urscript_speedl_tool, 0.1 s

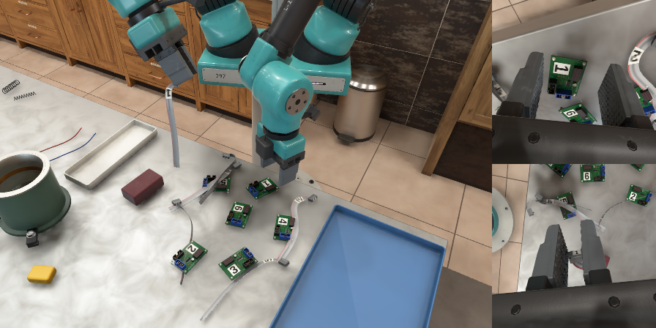R -113 331 586, 48 84 -26, -19 -19 -96, 16. L 62 545 566, 0 100 0, 55 0 -84, 54. Camera 1395, -1 68 73, 100 1 0

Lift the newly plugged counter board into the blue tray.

speedl(in_tool([0.000, 0.000, 0.000, 0.00, 0.00, 0.00]), a=5) # right
rq_move(235) # right
speedl(in_tool([-0.005, -0.009, 0.036, 0.00, 0.00, 0.00]), a=5) # left
rq_move(109) # left
